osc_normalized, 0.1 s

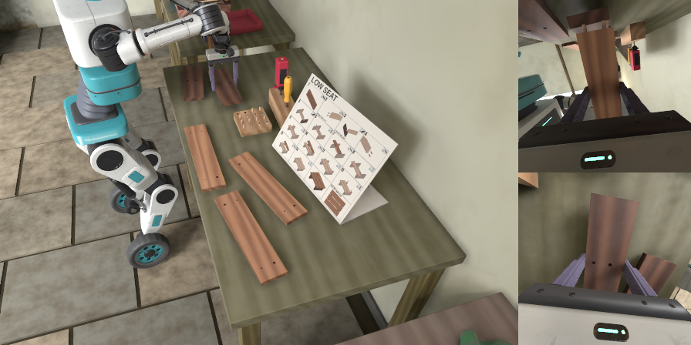R 477 -56 35, -1 1 -100, -99 15 1, 85. L 504 94 182, -16 -99 0, 99 -16 5, 68. Base. Camera -66 -1475 998, 32 64 -70, 90 -44 0

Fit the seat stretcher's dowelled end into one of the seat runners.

[0.001, 0.001, -0.043, 0.000, 0.000, 0.000, -0.11, -0.004, -0.002, 0.001, 0.004, 0.005, 0.000, 0.16, 0.000, 0.000, 0.000]
